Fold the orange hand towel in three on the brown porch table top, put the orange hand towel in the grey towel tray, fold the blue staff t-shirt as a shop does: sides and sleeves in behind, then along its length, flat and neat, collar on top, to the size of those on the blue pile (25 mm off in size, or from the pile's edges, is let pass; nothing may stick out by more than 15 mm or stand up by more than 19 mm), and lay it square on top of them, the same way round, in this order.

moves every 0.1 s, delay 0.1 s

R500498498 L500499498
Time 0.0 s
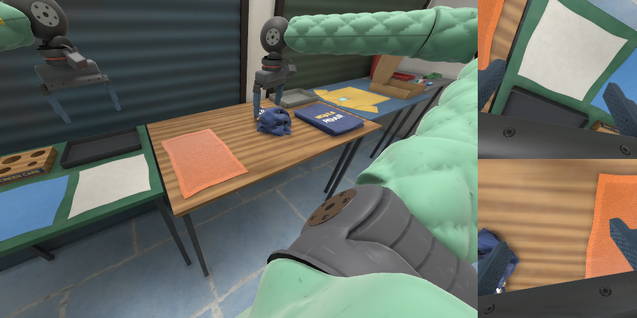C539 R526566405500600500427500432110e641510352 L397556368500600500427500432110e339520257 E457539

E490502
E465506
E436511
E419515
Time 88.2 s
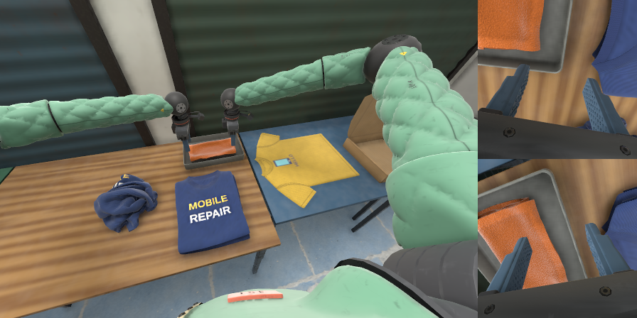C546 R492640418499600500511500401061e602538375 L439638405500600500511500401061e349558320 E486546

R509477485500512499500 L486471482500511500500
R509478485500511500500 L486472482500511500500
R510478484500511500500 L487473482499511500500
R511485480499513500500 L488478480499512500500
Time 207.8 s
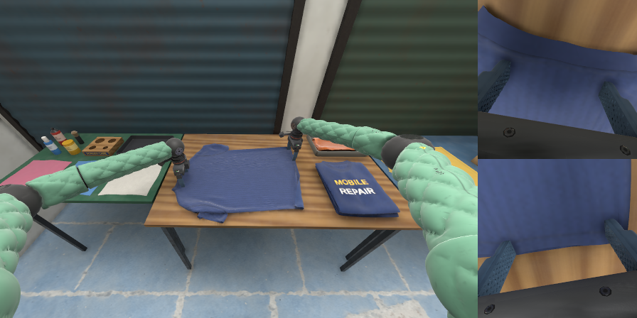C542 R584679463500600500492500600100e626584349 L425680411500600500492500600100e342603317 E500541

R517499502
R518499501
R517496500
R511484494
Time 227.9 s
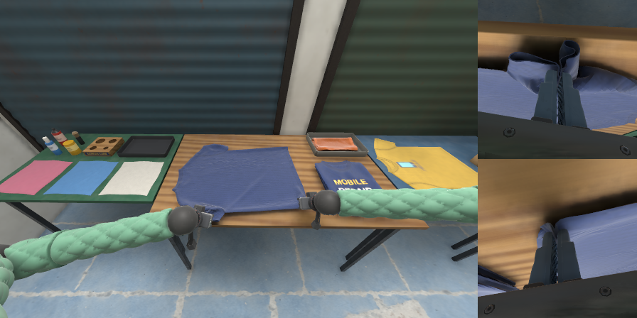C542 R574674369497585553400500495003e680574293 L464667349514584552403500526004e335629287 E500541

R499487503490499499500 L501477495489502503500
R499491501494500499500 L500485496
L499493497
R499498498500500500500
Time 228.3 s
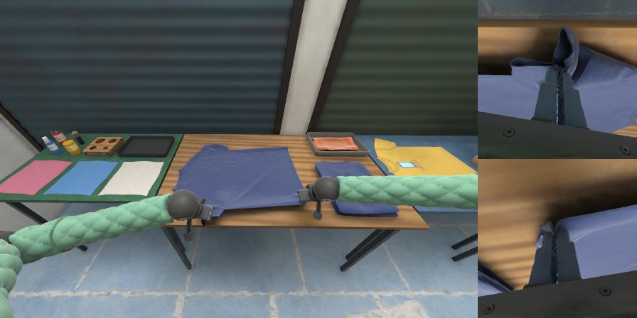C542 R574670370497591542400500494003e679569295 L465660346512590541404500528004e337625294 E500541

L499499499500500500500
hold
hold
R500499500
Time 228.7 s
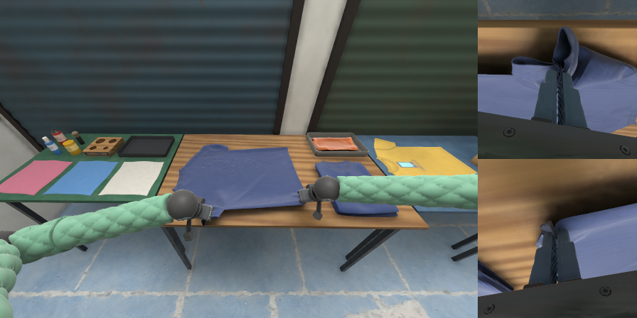C542 R574670370497591542400500494003e679569296 L465660347512590541404500528004e337625295 E500541

hold
hold
hold
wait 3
R498494503496500499500 L502491503496501501500
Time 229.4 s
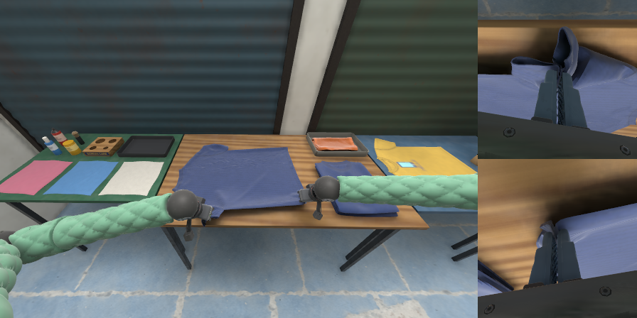C542 R574670370497591542400500494003e679569296 L465660347512590541404500528004e337625295 E500541

R498489507492500499500 L504482507493501502500
R499487510491500499500 L505478509492500503500
R498488510492499499500 L505479509491501503500
R498488509492499499500 L503481513491501503500
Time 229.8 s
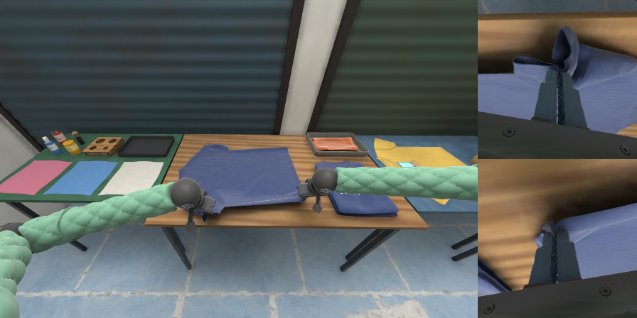C542 R574666373498594534400500494003e678566299 L467654349510594533404500529004e341624302 E500541

R499488509491500499500 L501483517492501502500
R498490509491500499500e489490519 L500483519492500502500e512490523
R497490510491500499500 L501483519492500503500
R499491510491500499500 L501486521492501503500
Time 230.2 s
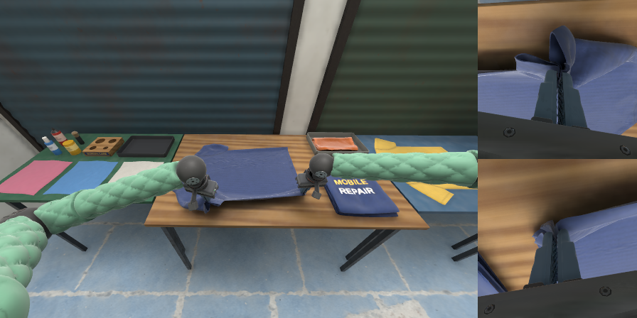C542 R573662377498598521400500493003e675562305 L468646357506598520404500530004e346620312 E500541

R498492511492499499500 L501487523492501502500
R498493511492499499500 L501488523492501502500e512484524
R498493511491500499500 L501489522492501503500e510474527
R498494512491500499500 L501491523492501503500e510471527
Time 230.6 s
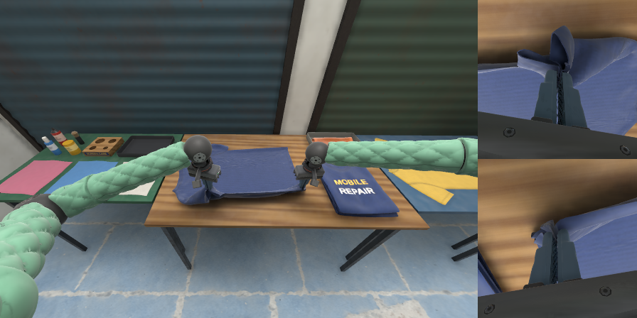C542 R573659383500600506400500492003e669559312 L469640368502600506405500531004e353612324 E500541

R498494512492500499500 L500493524492501503500e510472525
R498495512492500499500 L500494525492500502500e512473524
R498496511492499499500 L501495523492500502500e512474522
R498497512491499499500 L501497524492501503500e515474523
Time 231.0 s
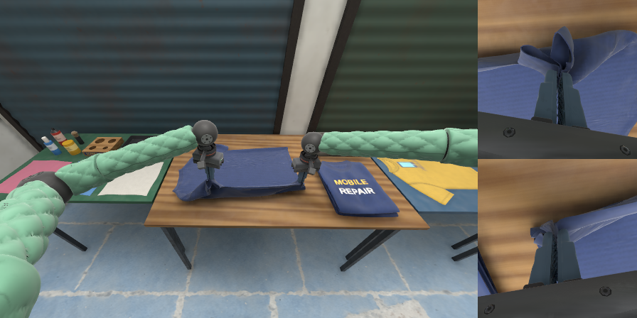C542 R572657388501600493400500492003e664558319 L469638379498600493405500532004e357599334 E500541

R499498512491500499500 L500499524492501503500e516477522
R498499511492500499500 L500500524492501502500e518485519
R498499510493500499500 L501500522493501502500e519488518
R498498506496500500500 L500499513496500502500e513492512
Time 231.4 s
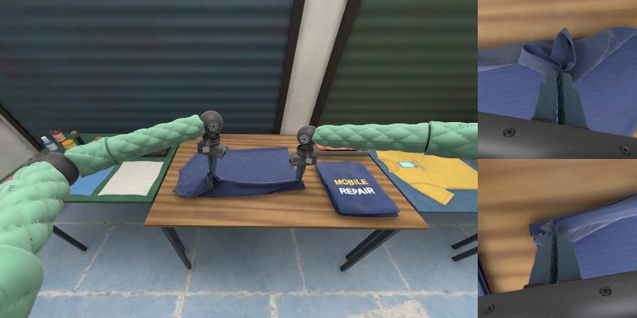C542 R572657394502598479400500491003e658558325 L470638390493598480406500533004e363590342 E500541

Le508498506
hold
R499497498500500499500
hold
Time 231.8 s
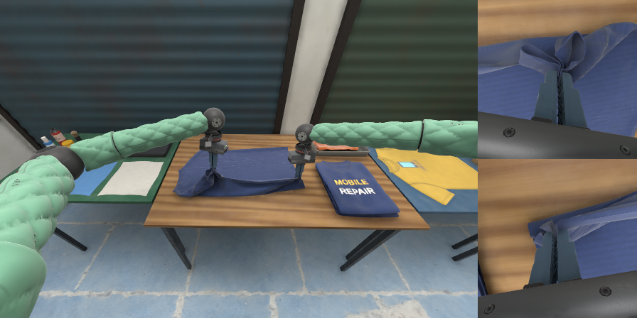C542 R572657395501597477400499491003e658558325 L470638392492597478406500533004e364589342 E500541

R499499500
hold
hold
hold
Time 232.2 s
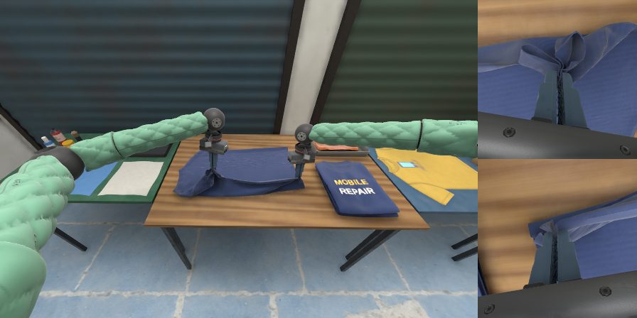C542 R572657395502597477400500491003e658558326 L470638392492597478406500533004e364589343 E500541

hold
hold
hold
hold
R499500504496500500500 L500503509497500501500e512493510
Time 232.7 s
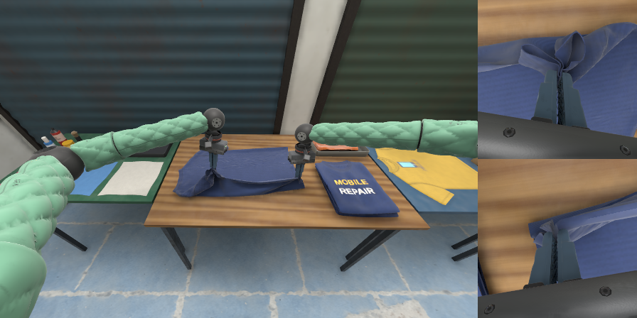C542 R572657395502597477400500491003e658558326 L470638392492597478406500533004e364589343 E500541

R499502509493499499500 L501506519493501502500e519484517
R498503512492499499500 L501507523492501502500e524481520
R498503511491500499500 L501507523492501503500e526484519
R499503509491500499500 L499508521492501503500e528491518
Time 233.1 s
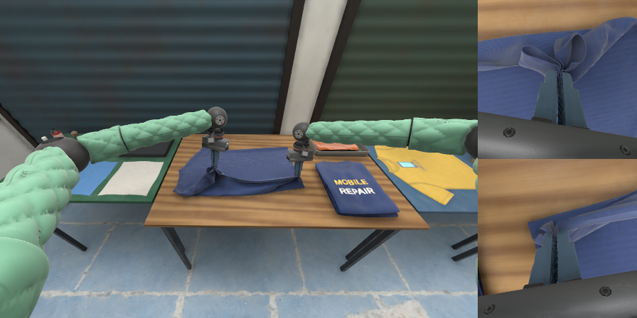C542 R572658399503595468400500491003e653560331 L471641399489595470406500534004e369583348 E500541

R498503508492499499500 L499510518492501503500e529493517
R498503508492499498500 L499511516492500503500e530490517
R498504508492500498500 L498510517493500503500e531488517
R499506507492500499500 L498513516493501503500e532494515
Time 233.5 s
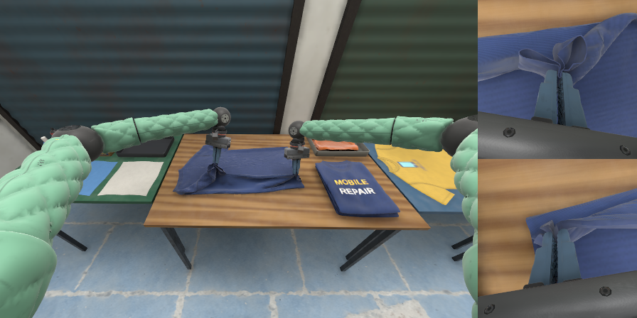C542 R571661403504589456401500490003e645562337 L471646408485589458406500535004e379577354 E500541

R499507506492499499500 L498515515492501503500e535502514
R498507506491499499500 L498517514492501503500e536503513
R499507506492500499500 L498517513493501503500e539501514
R499507505492500499500 L498517511493501503500e541500514
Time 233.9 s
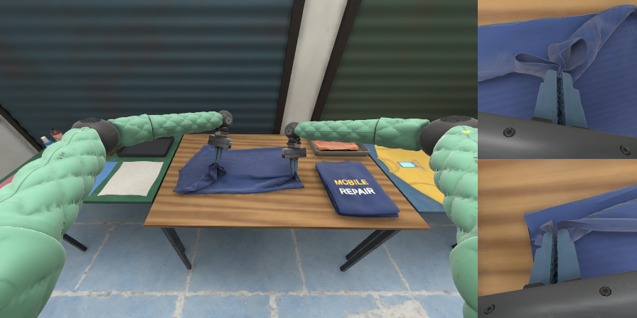C542 R571665406506582443401500489003e636567344 L470654415480582446407500536004e394574360 E500541

R499507503492500498500 L498517509493501503500e541505512
R499508503492499498500 L498519507492501503500e542513509
R498508503492499499500 L499519507493501503500e544514508
R498508501495500499500 L499518505496501502500e538511506
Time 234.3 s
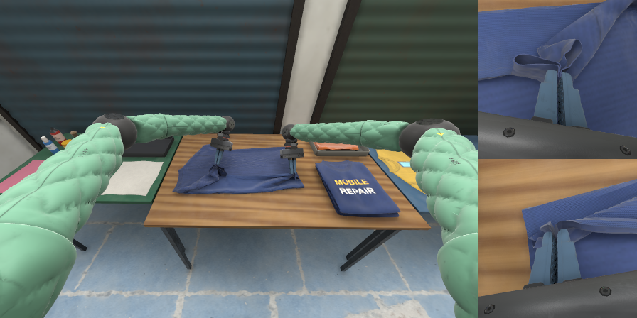C542 R571669409507574433401500489003e627573348 L470663420475573436407500537004e408575364 E500541

R499507500498500499500 L499516503e531511505
R500506499499499500500 L499516501500501500500
R499506499 L498515500
L499509500
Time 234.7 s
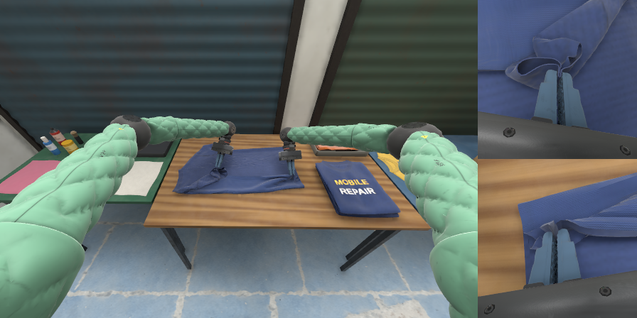C542 R571673409508571430401500489003e625575349 L469670422474571435407500538004e412577365 E500541

R499500500 L499501500500500500500
hold
hold
hold
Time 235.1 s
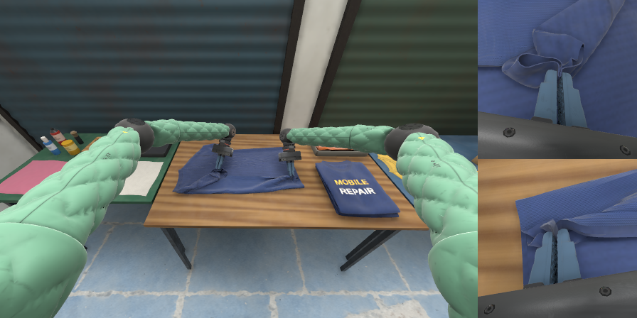C542 R571674409508571430401500488003e624576350 L470673422474571435407500538004e414579365 E500541

hold
L499500499500500500506
L499501499500500500516
L499501499
L499501499500500500510
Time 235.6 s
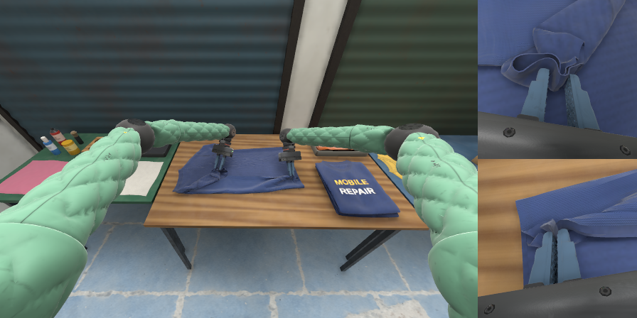C542 R571674409508571430401500488003e624576350 L470673422474571435407500538020e414579365 E500541

L499501499
L498500500
L498493505
L498485510
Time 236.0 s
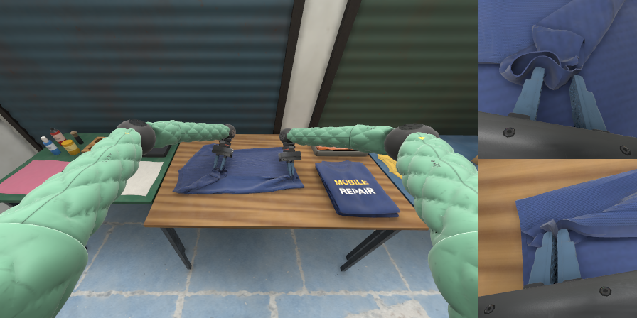C542 R571674409508571430401500488003e624576350 L469673423474571434407500538030e415580365 E500541

L498482512
L497483510501500500500
L493487503506500498500
L489491496512500495503e475487497
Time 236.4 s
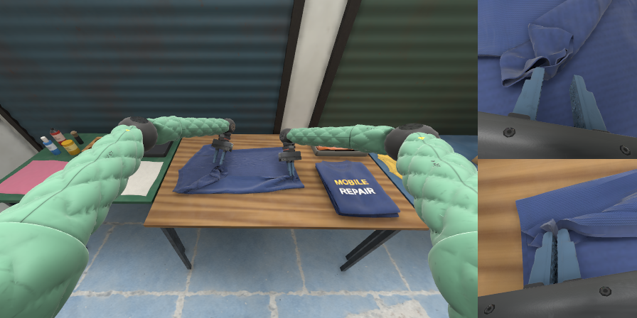C542 R570674409508571430401500488003e624576349 L468667428474573437407500538030e413576365 E500541

L487493492515500494500
L488492491515500494500
L490493492515500494500
R500499499 L490493493515500494500
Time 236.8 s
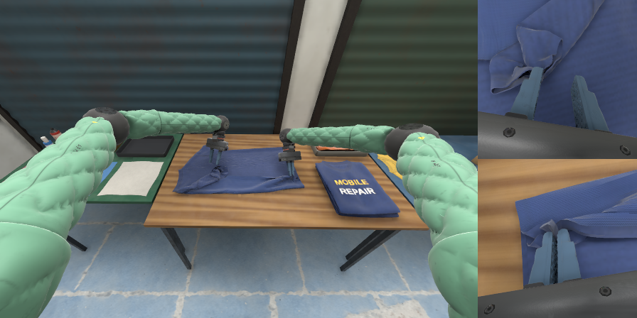C542 R571674409508571430401500488003e625576350 L464665425480586453408500538033e399569362 E500541

L490493493515500493500e469492489
L489493493514500493500
L489492492514500494500
L490493492514500494503
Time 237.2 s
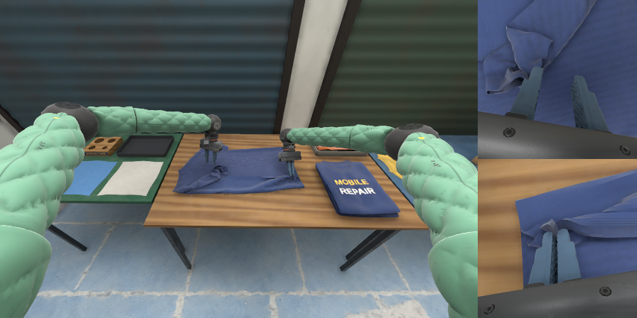C542 R571674409508571430401500488003e625576350 L460662422489596474408500538033e381562356 E500541

L493495495509499496500
hold
hold
hold
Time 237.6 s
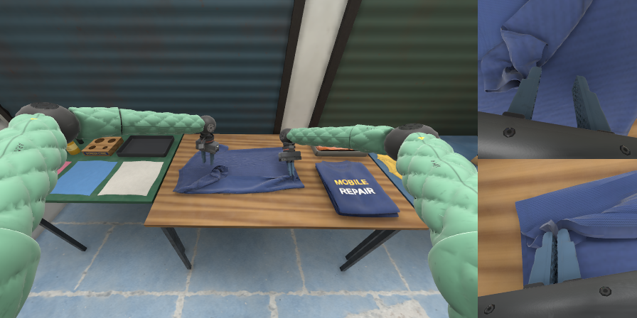C542 R571674410508571430401500488003e625576350 L458661421494599484407500538036e372560352 E500541

hold
hold
hold
hold
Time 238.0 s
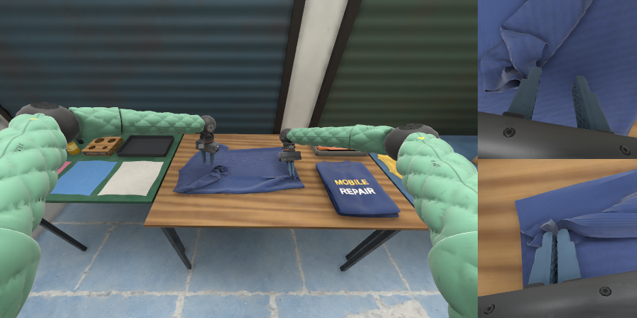C542 R571674409508571430401500488003e625576350 L458661421494598484407500538036e371560351 E500541

L500498498
hold
hold
L500498499
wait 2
L500500497501508499500
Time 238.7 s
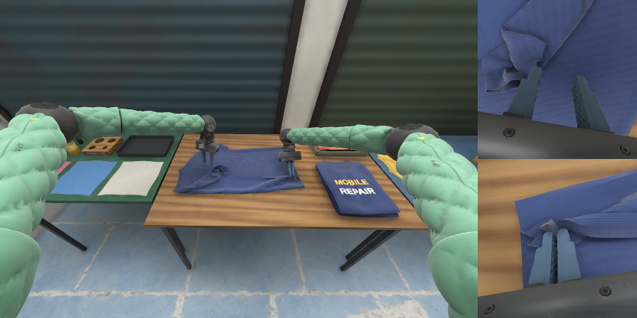C542 R571674409508571430401500488003e625576350 L458660421494598484407500538036e371560351 E500541

L501502496501515498500
L501503496502516498500e507505504
L502502495502516498503
L502502495502517498500
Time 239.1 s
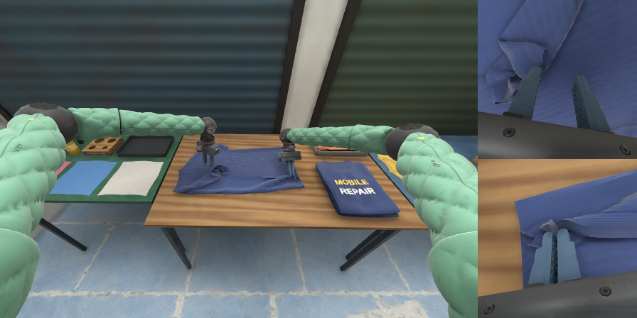C542 R571674409508571430401500488003e625576350 L458662419493599488419501558036e370560351 E500541

L501502495502517498504
L501502495501516498500
L501502496501517498500
L501503496502516497500e505505503
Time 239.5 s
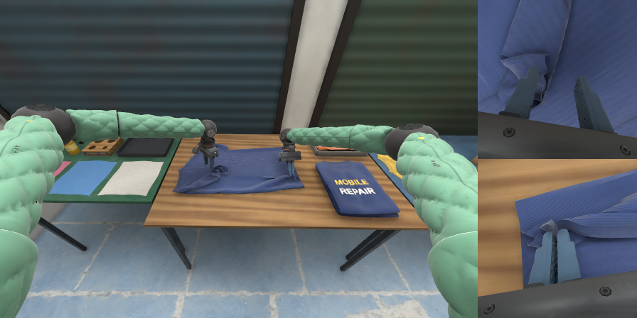C542 R571674410508571430401500488003e625576350 L459663418493599491434502575040e369561350 E500541

L502503495502516497500
L502502495502517498503
L501502495501517498500
L501502496501516498500
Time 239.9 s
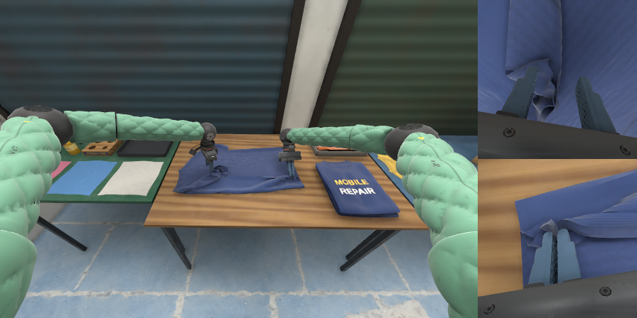C542 R571674410508571430401500488003e625576350 L460665416496600495458502591043e367562349 E500541

L501502496502516498500
L501502495502516498500
L501503495502516498503e502504501
L502503495502517497500
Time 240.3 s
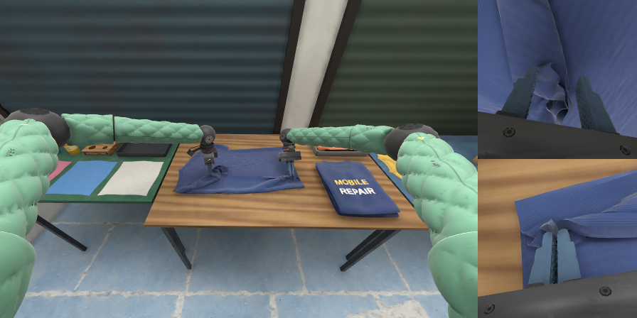C542 R571674410508571430401500488003e625576350 L460667415498600498479501598046e366563348 E500541

L502503496501515498500
L501509497500509499500
L502515498
L503518498
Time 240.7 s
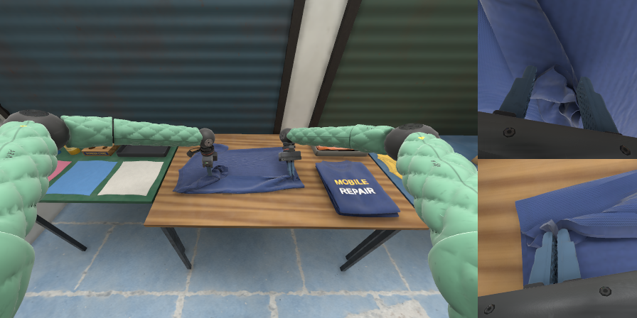C542 R571673410508571430401500488003e625576350 L461671414500600500497500600046e365565348 E500541

L503517498
L501510498501500500500
L500502499
hold
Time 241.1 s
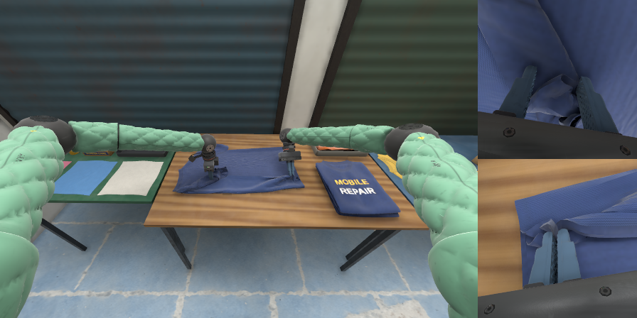C542 R571674409508571430401500488003e625576350 L462677414500600500497500600046e366568348 E500541

hold
hold
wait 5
L500498499500500500490
L500498499500500500490
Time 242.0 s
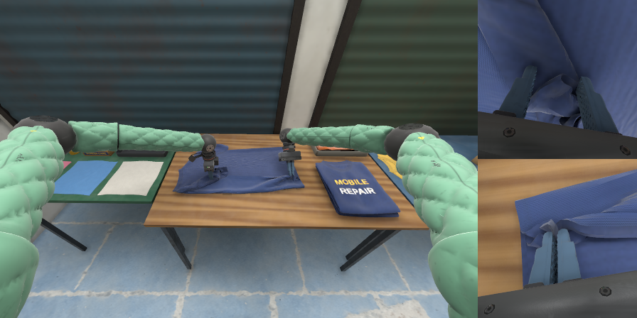C542 R571673410508571430401500488003e625576350 L462676414500600500497500600046e366568348 E500541

L500499499500500500490
hold
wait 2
L499498499500500500493
hold
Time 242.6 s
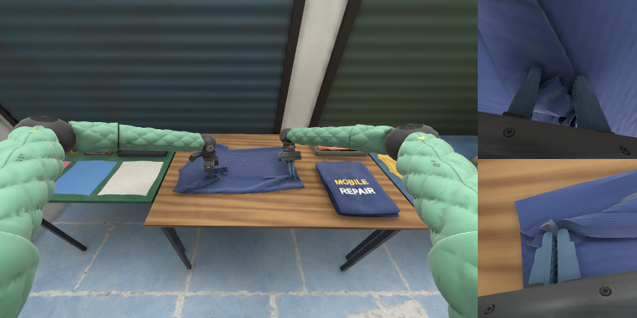C542 R571673410508571430401500488003e625576350 L462676414500600500497500600036e367568348 E500541

hold
hold
hold
hold
L500499499500500500492
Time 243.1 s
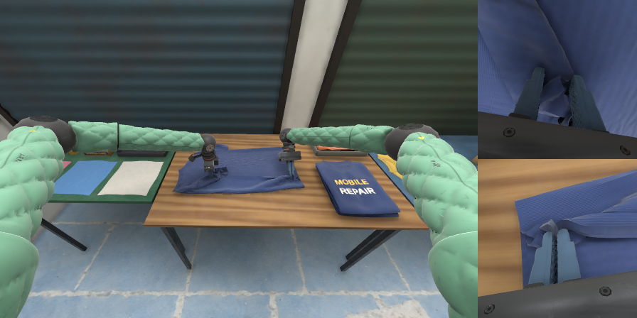C542 R571673410508571430401500488003e625576350 L462676414500600500497500600029e366568348 E500541

hold
hold
L500498499
L500498499500500500492
hold
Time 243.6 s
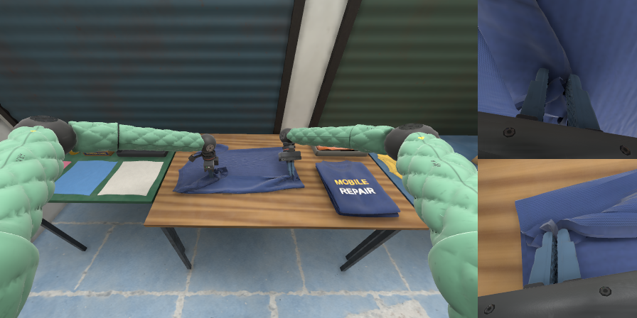C542 R571673410508571430401500488003e625576350 L462676414500600500497500600013e366568348 E500541

hold
hold
L500499499500500500495
hold
hold
